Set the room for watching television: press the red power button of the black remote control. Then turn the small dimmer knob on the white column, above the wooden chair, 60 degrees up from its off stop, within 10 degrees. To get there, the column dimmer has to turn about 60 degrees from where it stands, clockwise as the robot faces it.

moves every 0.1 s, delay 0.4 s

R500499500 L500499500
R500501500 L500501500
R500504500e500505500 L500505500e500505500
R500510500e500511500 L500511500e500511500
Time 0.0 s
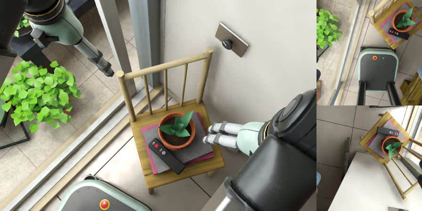C574 R541629263500600500412500548126t500425646i512574647m488574647e527576245 L461625311500600500588500452126t500575645i512426647m488426647e448573292

R500517500e500518500 L500517500e500518500
R500523500e500524500 L500523500e500524500
R499529500e500530500 L500529500e500529500
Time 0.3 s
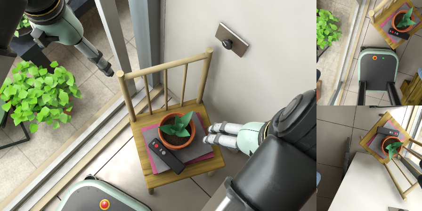C574 R541629263500600500412500548126t500425646i512574647m488574647e527577245 L461625311500600500588500452126t500575645i512426647m488426647e448573292

R499531500e499531500 L500531500e500531500
R499530500e499530500 L500530500e500530500
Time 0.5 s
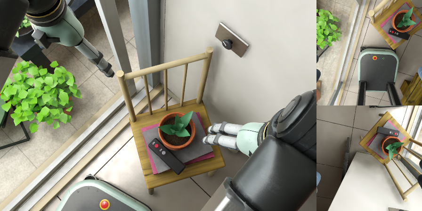C574 R542631263500600500412500548126t500425646i512574647m488574647e527579245 L461627311500600500588500452126t500575645i512426647m488426647e448576292

R500527500e500528500 L500527500e500527500
R500526500e500527500 L499526500e500526499
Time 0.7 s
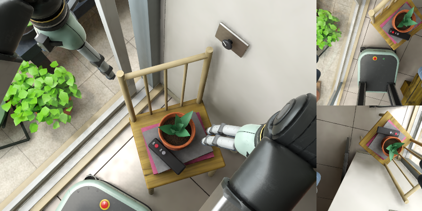C574 R542635263500600500412500548126t500425646i512574647m488574647e527584245 L461631311500600500588500452126t500575645i512426647m488426647e448580292

R500527500e500527500 L499526500e500527500
R500523500e500524500 L499522500e500523500
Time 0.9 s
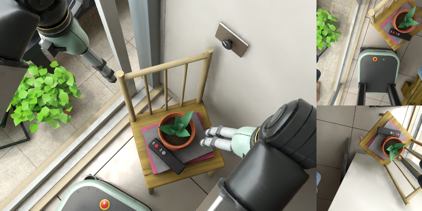C574 R541640263500600500412500548126t500425646i512574647m488574647e527589245 L461637311500600500588500452126t500575645i512426647m488426647e448585292

R500522500e500523500 L500522500e500523500
R500524500e500525500 L500524500e500525500
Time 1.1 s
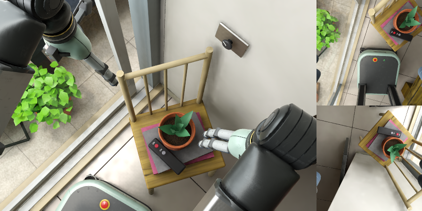C574 R541645263500600500412500548126t500425646i512574647m488574647e527593245 L461641311500600500588500452126t500575645i512426647m488426647e448590292

R500527500e500528500 L500527500e500528500
R500530500e500531500 L500530500e500530500
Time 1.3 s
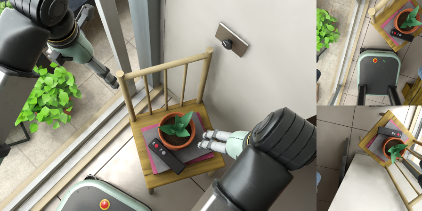C574 R541648263500600500412500548126t500425646i512574647m488574647e527595245 L461644311500600500588500452126t500575645i512426647m488426647e448592292

R500528500e500529500 L500528500e500529500
R500529500e500530500 L500530500e500530500
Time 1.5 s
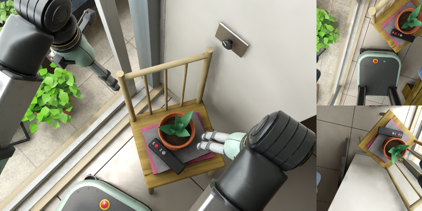C574 R541652263500600500412500548126t500425646i512574647m488574647e527601245 L461649311500600500588500452126t500575645i512426647m488426647e448598292

R500529500e500529500 L500529500e500530500
R500528500e500529500 L500528500e500529500
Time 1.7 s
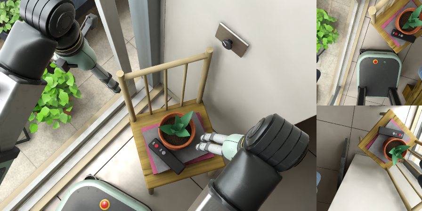C574 R541657263500600500412500548126t500425646i512574647m488574647e527606245 L461653311500600500588500452126t500575645i512426647m488426647e448602292

R500528500e500529500 L500527500e500528500
R499528500e500529500 L500528500e500529500
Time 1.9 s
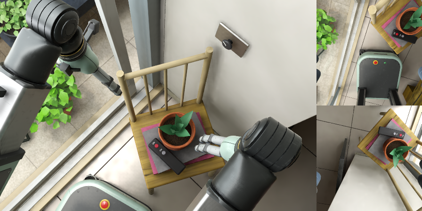C574 R541662263500600500412500548126t500425646i512574647m488574647e527610245 L461658311500600500588500452126t500575645i512426647m488426647e448607292

R499528500e500529500 L500528500e500529500
R500528500e500529500 L500528500e500529500
